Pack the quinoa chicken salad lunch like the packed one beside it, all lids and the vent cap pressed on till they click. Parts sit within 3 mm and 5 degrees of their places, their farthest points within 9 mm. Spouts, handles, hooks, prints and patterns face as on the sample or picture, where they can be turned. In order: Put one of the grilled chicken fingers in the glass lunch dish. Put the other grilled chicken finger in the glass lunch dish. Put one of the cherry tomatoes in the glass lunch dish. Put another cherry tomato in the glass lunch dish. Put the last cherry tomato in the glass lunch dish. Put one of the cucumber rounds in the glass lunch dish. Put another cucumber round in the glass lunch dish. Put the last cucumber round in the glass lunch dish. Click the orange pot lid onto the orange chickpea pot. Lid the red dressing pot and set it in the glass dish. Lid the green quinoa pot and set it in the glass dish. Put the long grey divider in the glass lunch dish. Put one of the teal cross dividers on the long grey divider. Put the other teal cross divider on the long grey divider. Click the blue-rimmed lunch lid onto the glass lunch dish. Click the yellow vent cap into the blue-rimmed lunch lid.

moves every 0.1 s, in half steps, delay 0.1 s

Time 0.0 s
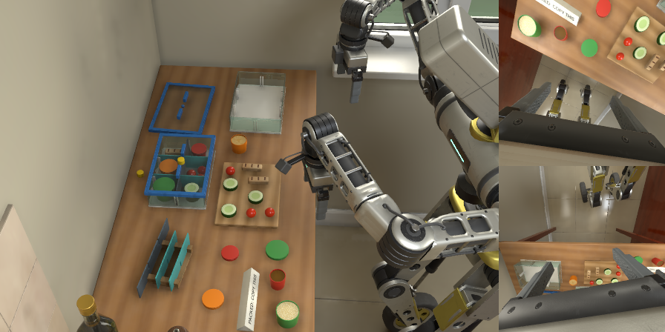C546 R561753568500600500517500401110e604712624 L536776493500600500483500599110e572738433

hold
B505500500
B518500500
B533500500
B542500501
B541500501
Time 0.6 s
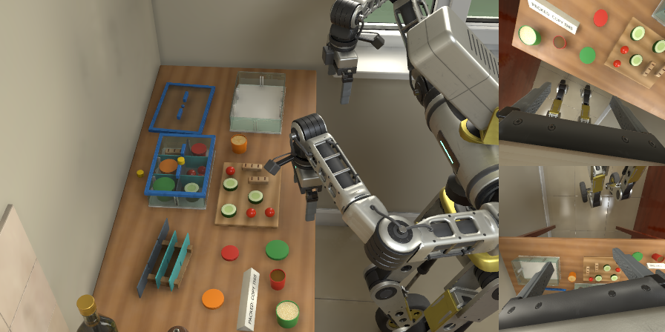C546 R552753566500600500517500401110e597712623 L527776492500600500483500599110e565738432

B528500501
B513500498
B508500486
B515500469
L497502503 B527499452
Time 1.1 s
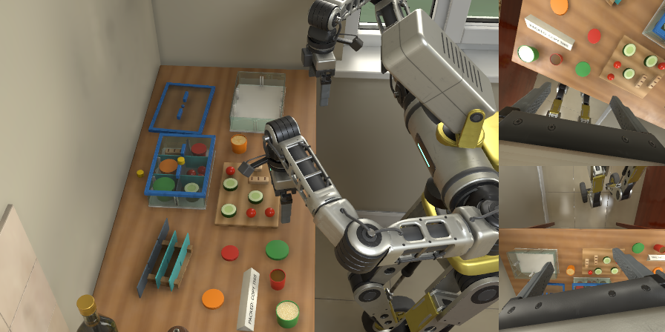C546 R542753566500600500515500401110e585712621 L515776492500600500485500599110e551738430

R494502501 B534498443
R499502502 B536498441
B532498447
B523499461
B512500480
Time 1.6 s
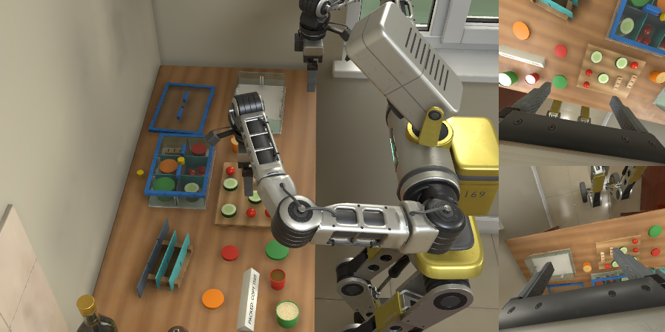C546 R538754581500600500495500400110e592712626 L497777514500600500505500600110e521738445

hold
R501498496 L503498495
hold
R498500500
hold
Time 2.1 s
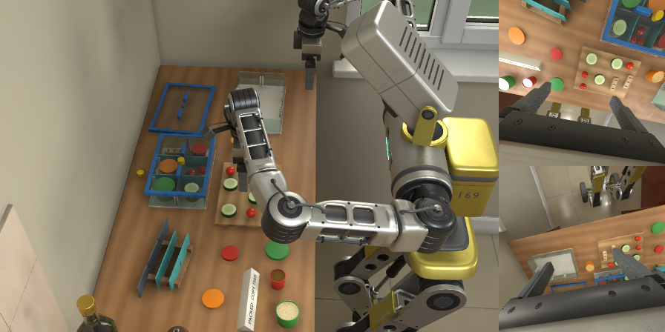C546 R538754582500600500493500400110e593712626 L496776515500600500507500600110e516738448

hold
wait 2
R501502506500502500500
R503504514500504500500
R505506521500508502500e518510506
R507508527500510502500e524510507
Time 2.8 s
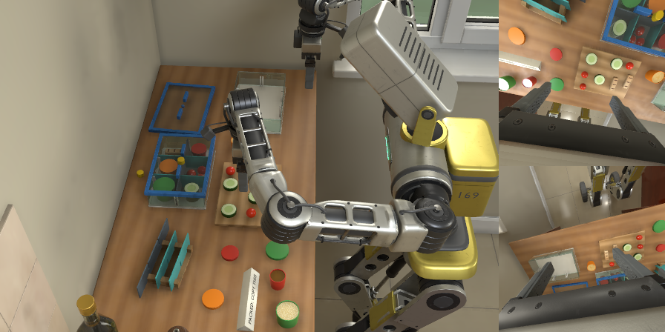C546 R538754584500600500491500400110e593713627 L496776515500600500507500600110e516738448

R509510531499512502500e527518510
R511514536499514502500e528526514
R512518540499514502500e530530515
R514522540498514500500e528536516
R515528536496514501500e527542516
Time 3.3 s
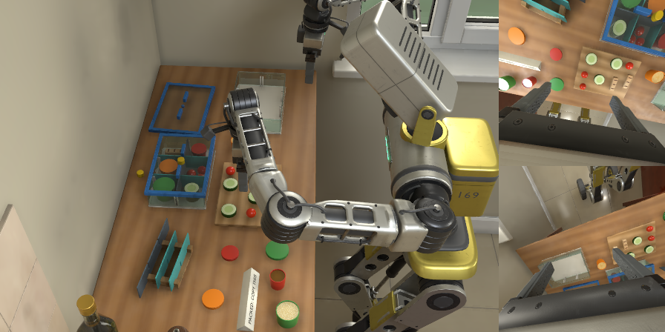C546 R540757592498600499480498402110e601718630 L496776515500600500507500600110e516738448

R514532532494512499500e525546517
R510536526494510499500e518550516
R509540520496508499500e512554516
R505542513496504499500
R503542505496502499500e499552513
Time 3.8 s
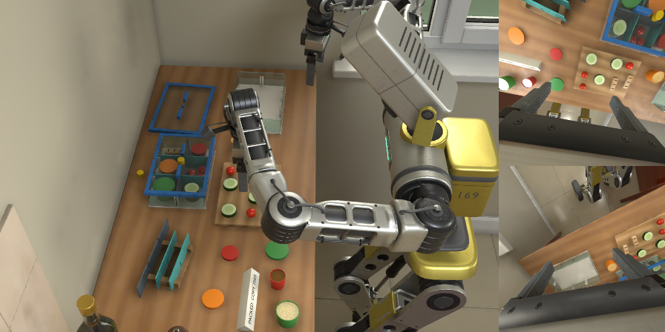C546 R543767600497600494470493405110e606732635 L496776515500600500507500600110e516738448

R500542498495498497500e486554512
R496542491497496497500e478548510
R492540485500492498500e471546509
R489534482502490500500e468540506
R487528480502490500500e464534505
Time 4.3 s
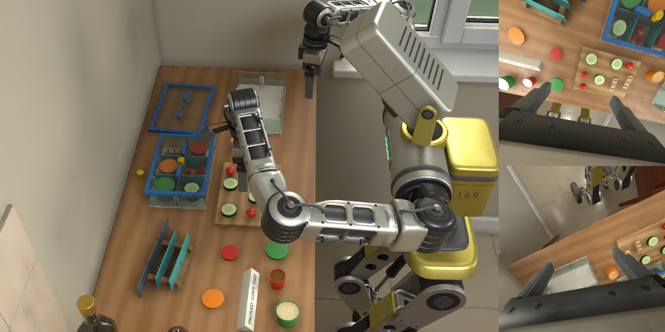C546 R542778598499600491473491404110e603745638 L496776515500600500507500600110e516738448

R487526479504490499500e464528503
R487520479506488499500e463520501 Le502498500
R489516480506488501500e465514500
R490512484506490501500e471508499 Le500502502
R492512485506490501500e473506498
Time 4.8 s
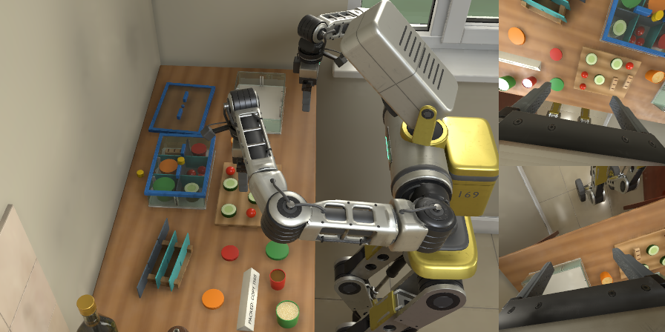C546 R539784593500600495483495402110e593752638 L496776515500600500507500600110e516738448

R491506490506492501500e475502500
R494506491504494501500e481500498
R497504495502496501500e489498498
R499502496502498500500e492498500
hold
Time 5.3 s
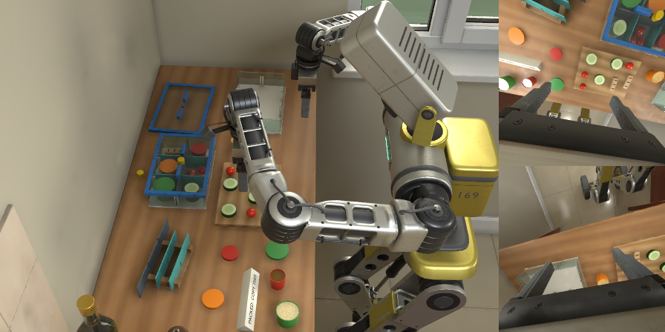C546 R538785590500600500489500401110e588753638 L496776515500600500507500600110e516738448

hold
hold
R493504496500500500460 L498502490
R483512488500500500460 L496504474e504490474
R465524475500500500460 L490508449e509484451
R450532465500500502460 L485510430
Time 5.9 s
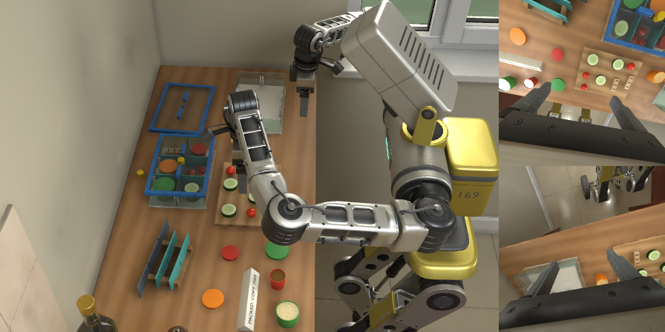C546 R536786589500600500489500401074e585753637 L495777513500600500507500600110e517738446

R437540453500500500464 L483514412
R430546447 L480516402
R427548446 L480516398
R428548447499500502500 L480516398
R428548447 L480518398e534510426
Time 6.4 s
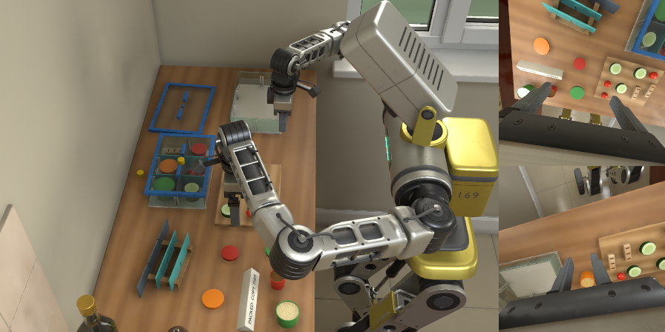C546 R521796578501600500489500401032e564761630 L491780493500600500507500600110e521740426

R430548447 L480516400
R435544452 L482514408
R443536458 L485514419
R458526471 L488508443
R475516483 L494504465
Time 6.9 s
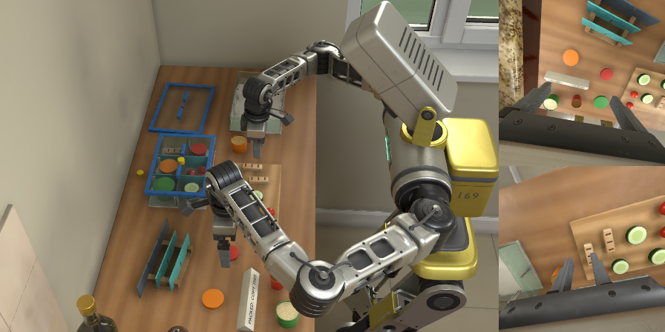C546 R502809564500600500489500401032e548768617 L486785465500600500507500600110e530743409

R490508492 L498502484
hold
hold
hold
R500508500
R500518500
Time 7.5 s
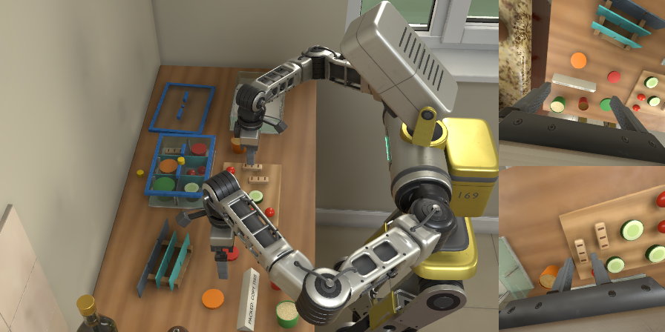C546 R499811561500600500489500401032e546769615 L485785460500600500507500600110e532744407

R500532502
R500538502
R500534500
R500522500
R498512499
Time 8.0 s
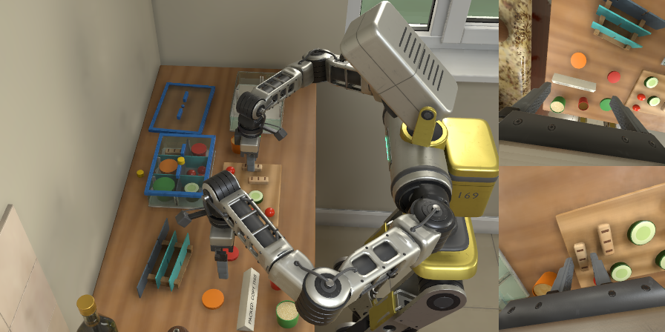C546 R499819562500600500489500401032e547772615 L485785460500600500507500600110e532744407

R500508500
hold
hold
R500500500502500500485
hold
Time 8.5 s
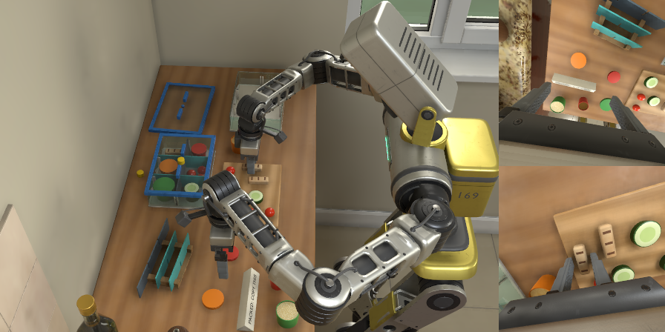C546 R499821562500600500489500401032e547773615 L485785460500600500507500600110e531744407

hold
hold
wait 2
R500486500
R500474500
R499472504498504500500
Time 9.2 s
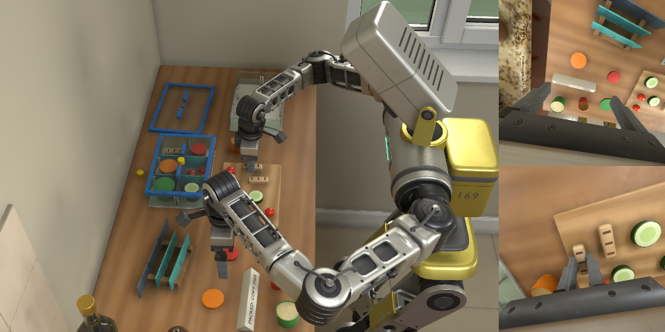C546 R499820562500600500489500401019e547773615 L485785460500600500507500600110e531744407

R498476509498508500500
R500480516500518500500
R500482525500528500500
R499482531498534500500
R500482533498538500500
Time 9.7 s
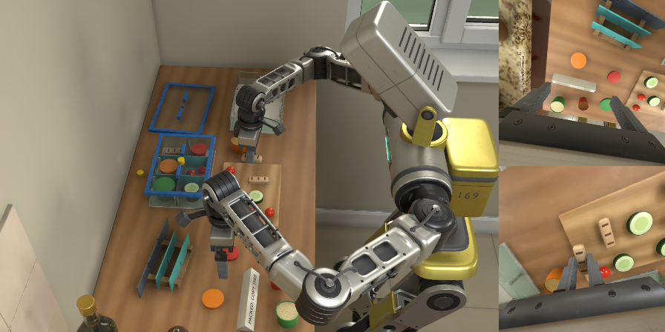C546 R499814565500600500477500403019e548770617 L485785460500600500507500600110e531744407

R500482535498538500500
R499482537498538500500
R497484538498538500500
R498488535498538500500
R500490535499538502500
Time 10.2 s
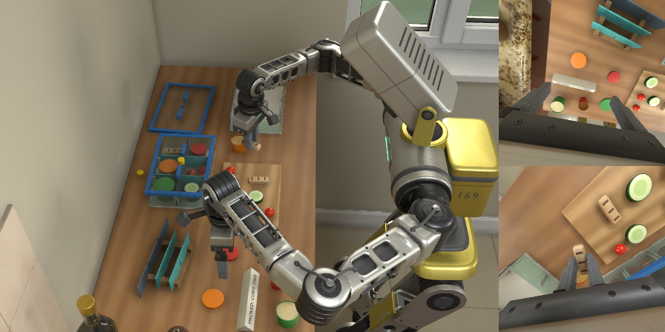C546 R498809574499600498445498417019e553768621 L485785460500600500507500600110e532744407

R499492537499538502500
R499494537499538502500
R499494539500538500500
R500494541500538500500
R498494544499538502500
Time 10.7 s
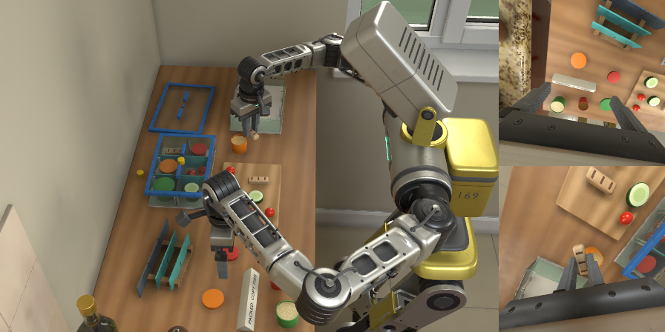C546 R498807584497600497419496441019e558766625 L485785460500600500507500600110e532744407

R497496548499538502500
R498494550500538502500
R498496544500536502500
R498498533500534502500
R499500529500536502500
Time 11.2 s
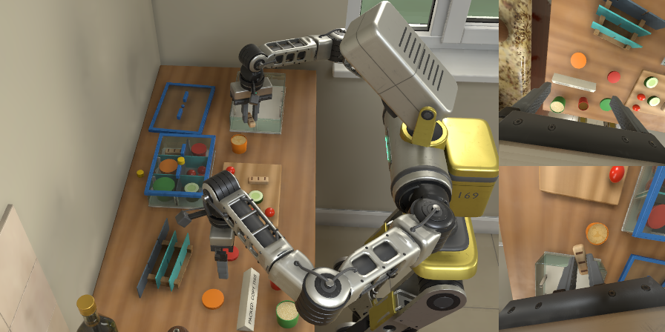C546 R498806595494600498405494469019e564765629 L485785460500600500507500600110e532744407

R499500529499536502500
R500500533499538502500
R500500535500538502500
R499500537500538502500
R497500540500538502500
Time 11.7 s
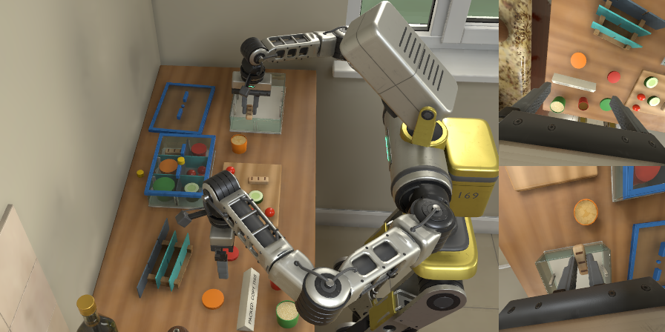C546 R497806605492600500401492506019e567764631 L485785460500600500507500600110e532744407

R498500542500538502500
R499502539500538502500
R499502539500538502500
R500500541500538502500
R500500541502538501500
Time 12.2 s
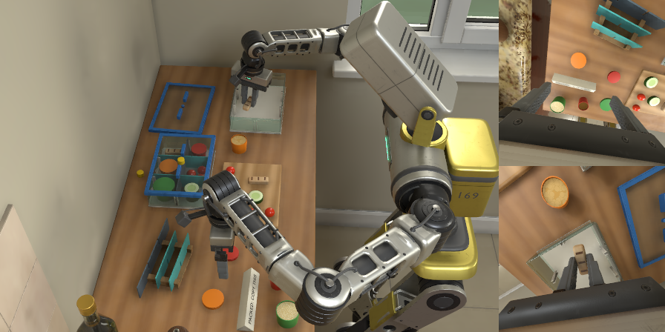C546 R497806615491600504409491541019e570763632 L485785460500600500507500600110e532744407

R500500541502538501500
R500502541500538502500
R500502541500538502500
R500502541502538501500
R499500539502538501500
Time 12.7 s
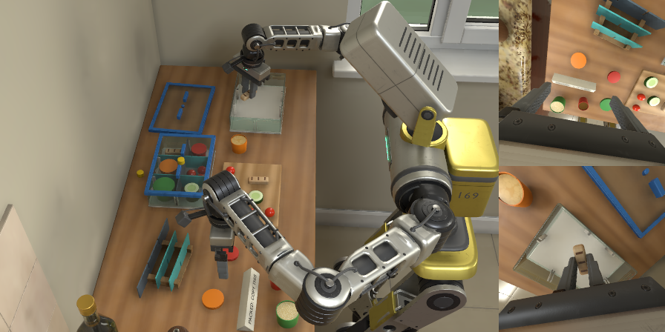C546 R497806626492599507429489570019e572763633 L485785460500600500507500600110e531744407

R499500539502538501500
R500500541502538501500
R500500541502538501500
R501500539502538500500
R501500539502538500500
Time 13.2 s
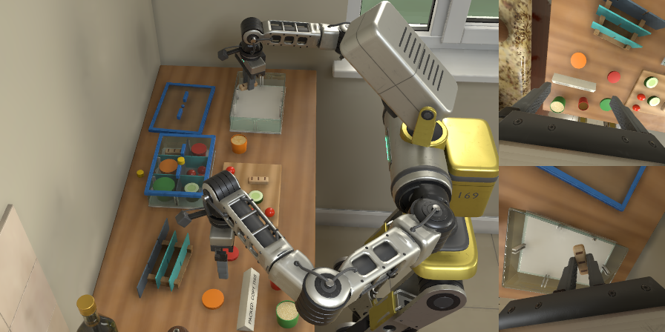C546 R496806637494599512458487590019e571763633 L485785460500600500507500600110e532744407

R500500541502538501500
R500502541502538501500
R499502539502538501500
R501500537502536500500
R502500533502530500500
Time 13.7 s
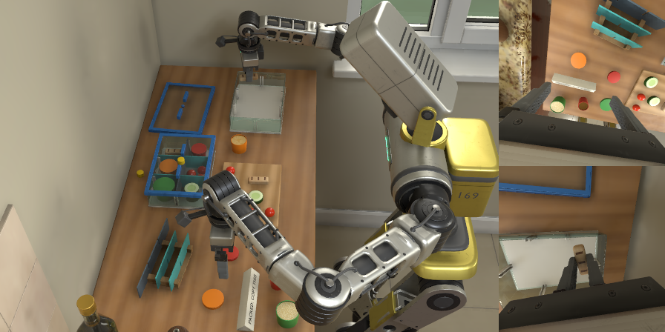C546 R497807648499599515492485599019e568763631 L485785460500600500507500600110e532744407

R501500522502522500500
R499500515502514500500
R499500506500506500500
hold
hold
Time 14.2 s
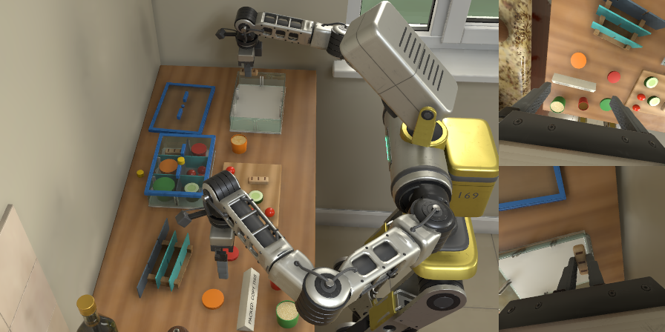C546 R497807653502599516510484598019e566763630 L485785460500600500507500600110e532744407

R500500500
R500502500
R502514501
R502528501
R502548500
R500560500
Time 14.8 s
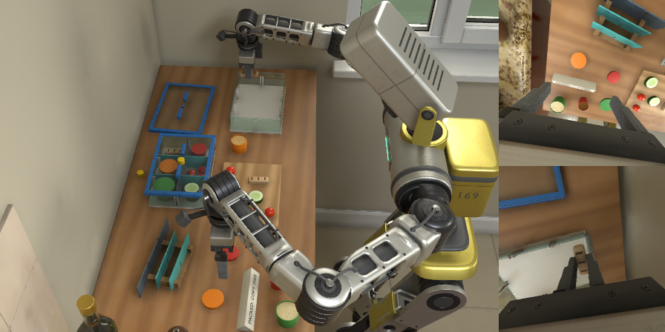C546 R497810654502599515510485598019e566764630 L485785460500600500507500600110e531744407

R500556500
R500540500
R500524500
R500512500
R500504500
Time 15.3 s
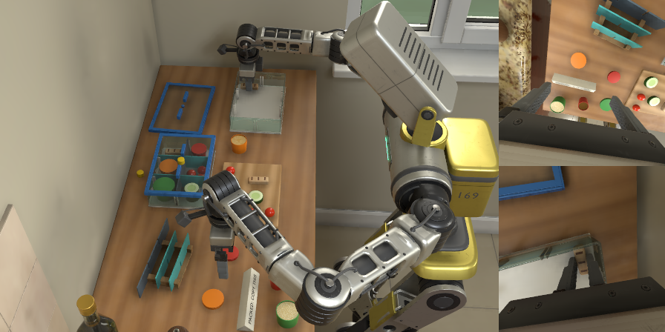C546 R497822654502599515510485598019e567767630 L485785460500600500507500600110e531744407

R500502500500500500503
hold
hold
hold
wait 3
R500486500
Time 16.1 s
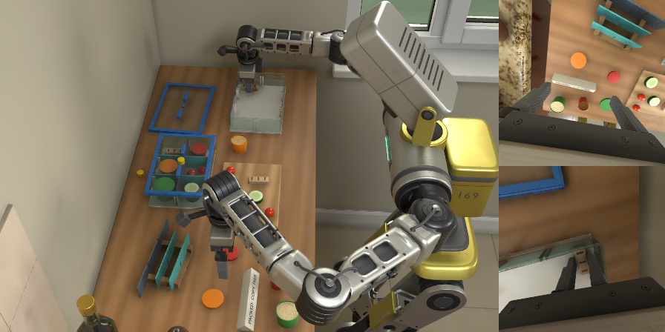C546 R497822654502599515509485598022e567768630 L485785460500600500507500600110e531744407

R500470500
R500446500
R500430492
R502442456498500500500
R505466419
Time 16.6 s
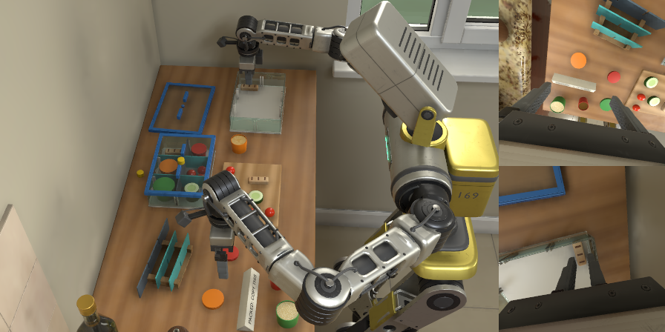C546 R497812653501599515510485598022e567764631 L485785460500600500507500600110e531744407

R506486398496498499500
R507496393494498499510
R506500389494498499500e498500499
R506500389494498499500e490506494
R506498389494498501500e486512491
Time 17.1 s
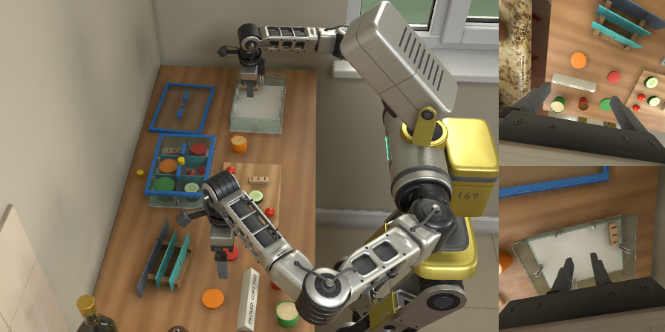C546 R499807628501599512508488599032e569764631 L485785460500600500507500600110e531744407

R506502389494498499500e478516487
R504500390494498499500e469510483
R506500389494498499500
R506502389e464504480
R507506391496500501500e459504475
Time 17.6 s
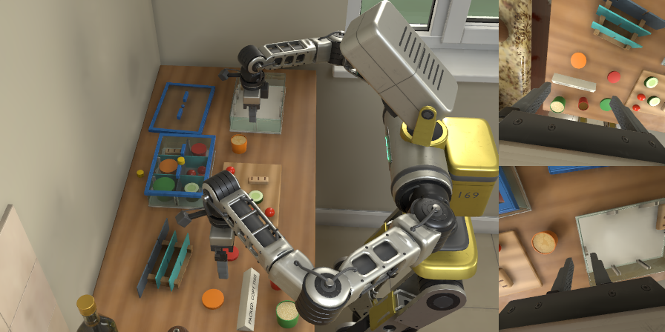C546 R500807598500600507506493600032e562767628 L485785460500600500507500600110e531744407

R505508392494498499500e456502471
R505510392494498499500e456498470
R505510392494498499500
R507510391494498499500e450506456
R507510400e455500459
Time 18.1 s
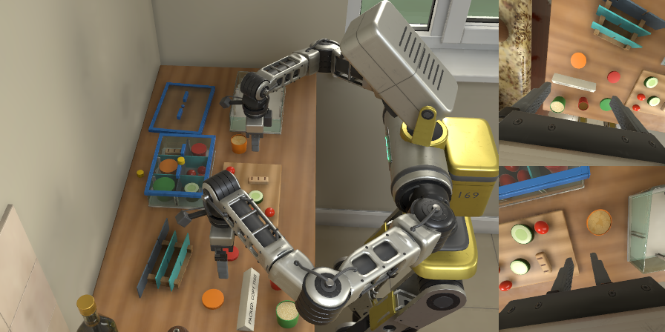C546 R502809570500600503505497600032e550768619 L485785460500600500507500600110e531744407

R506508412496498501500e459500458
R503506437
R501504461
R500500484498500500500
hold
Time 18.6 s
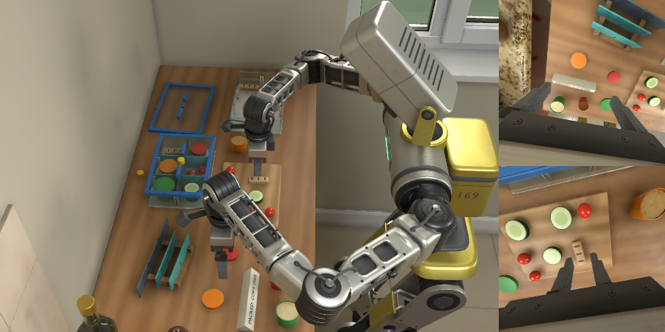C546 R503811550500600501504499600032e541769609 L485785460500600500507500600110e531744407

R500500500
hold
R500502500
R500510500
R500520500
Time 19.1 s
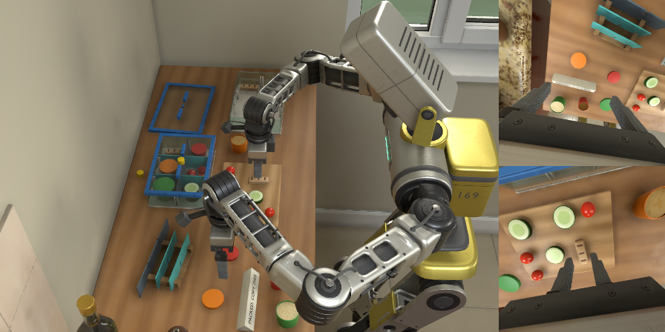C546 R503811549500600500504500600032e541769609 L485785460500600500507500600110e532744407

R500532500
R502540500
R502534500
R500524500
R498512500
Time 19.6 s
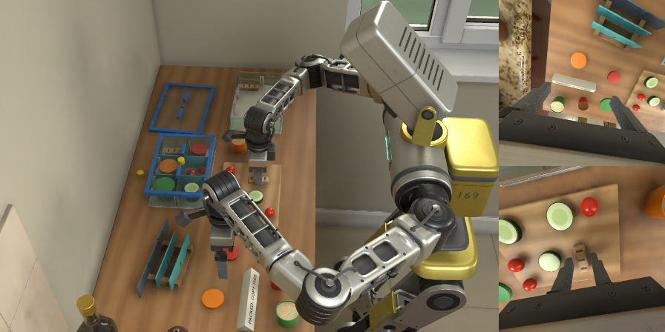C546 R504819549500600500504500600032e542772609 L485785460500600500507500600110e532744407

R500508500
hold
hold
R500500500500500500485
hold
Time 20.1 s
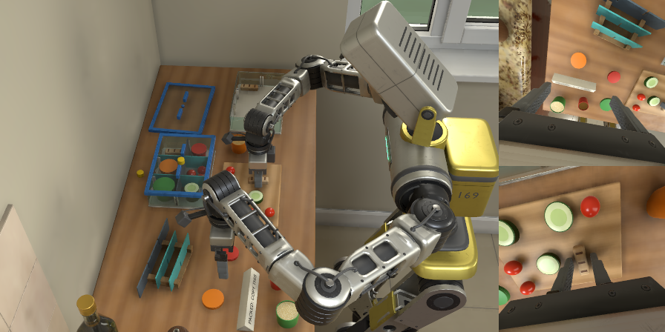C546 R503821549500600500504500600032e542773609 L485785460500600500507500600110e532744407

hold
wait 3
R500488500
R499476504
R498468527
R497466554500502500500
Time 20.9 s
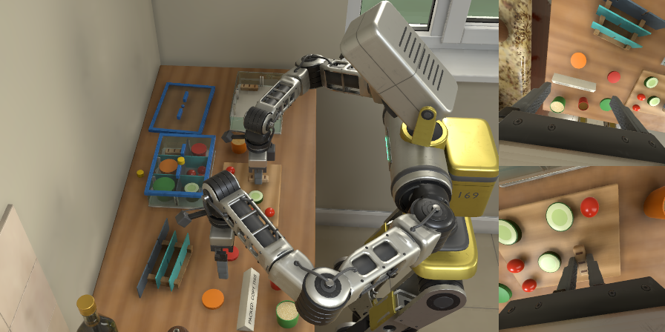C546 R503819549500600500504500600019e542772609 L485785460500600500507500600110e532744407

R494468580
R492474596
R492476603500502500500
R492476603
R494476602500502500500
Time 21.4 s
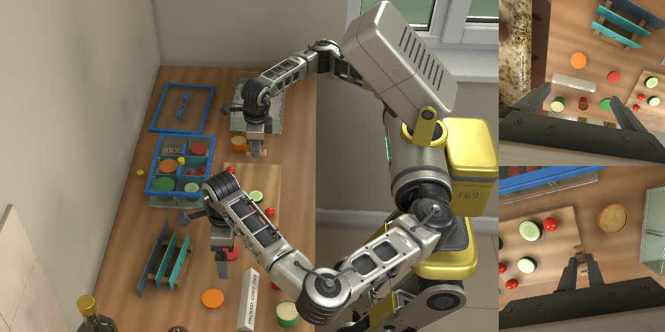C546 R502811570500600500505500600019e552767621 L485785460500600500507500600110e532744407

R494478602
R492482603500502500500
R492488605
R492494605502502500500
R492498605502502500500
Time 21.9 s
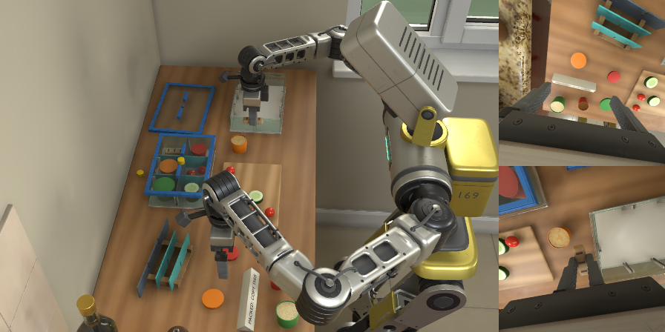C546 R500806597500600499507501600019e564762629 L485785460500600500507500600110e532744407

R492502605
R492502605500502500500
R492504605
R492504603
R494504594502502501500
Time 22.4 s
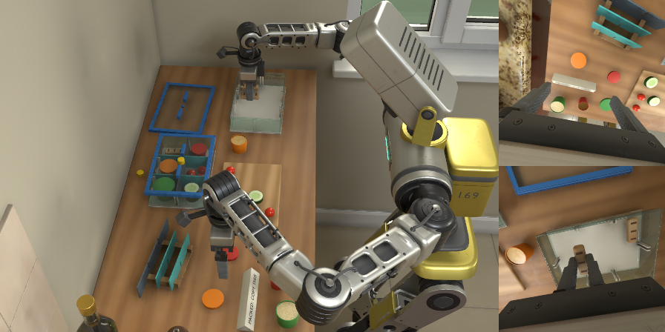C546 R498806625500600499508501600019e569760632 L485785460500600500507500600110e532744407

R493502582
R496502559
R496502536500502500500
R498500517
hold
